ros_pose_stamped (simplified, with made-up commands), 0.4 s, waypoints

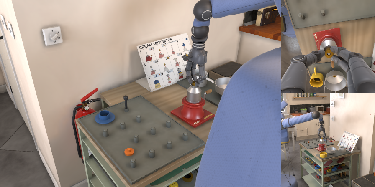R 701 -183 215, 0 1 -100, 100 -1 0, 16, tips 0 -20 176, 15 16 177, -15 19 177. Base. Camera -289 521 849, 80 -33 -51, -39 -92 -3
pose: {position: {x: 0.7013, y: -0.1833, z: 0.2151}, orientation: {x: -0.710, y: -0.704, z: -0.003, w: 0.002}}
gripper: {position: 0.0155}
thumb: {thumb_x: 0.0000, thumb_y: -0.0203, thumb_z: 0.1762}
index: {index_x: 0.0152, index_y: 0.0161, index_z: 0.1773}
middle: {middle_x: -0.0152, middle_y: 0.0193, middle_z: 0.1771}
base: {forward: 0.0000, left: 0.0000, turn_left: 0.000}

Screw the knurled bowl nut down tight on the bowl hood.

pose: {position: {x: 0.7025, y: -0.1860, z: 0.2147}, orientation: {x: -0.519, y: -0.855, z: -0.002, w: 0.000}}
gripper: {position: 0.0262}
thumb: {thumb_x: 0.0000, thumb_y: -0.0256, thumb_z: 0.1753}
index: {index_x: 0.0152, index_y: 0.0219, index_z: 0.1773}
middle: {middle_x: -0.0152, middle_y: 0.0243, middle_z: 0.1771}
